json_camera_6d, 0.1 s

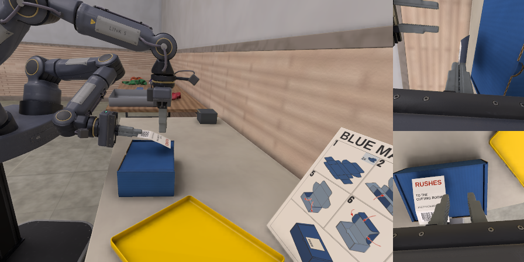R -101 -14 653, -6 95 32, 8 32 -94, 30. L -195 6 726, 98 14 16, -18 94 30, 0. Base. Camera 397, 6 -95 -32
{"right": {"position": [-0.101, -0.014, 0.653], "rotation": [0.995, 0.033, 0.094, 0.079, 0.321, -0.944], "gripper": 0.030}, "left": {"position": [-0.195, 0.006, 0.726], "rotation": [0.104, 0.324, -0.940, -0.181, 0.936, 0.303], "gripper": 0.000}, "base": [0.000, 0.000, 0.000]}

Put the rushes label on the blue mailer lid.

{"right": {"position": [-0.101, -0.014, 0.653], "rotation": [0.995, 0.033, 0.094, 0.079, 0.320, -0.944], "gripper": 0.030}, "left": {"position": [-0.201, 0.018, 0.702], "rotation": [0.102, 0.323, -0.941, -0.184, 0.936, 0.301], "gripper": 0.000}, "base": [0.000, 0.000, 0.000]}
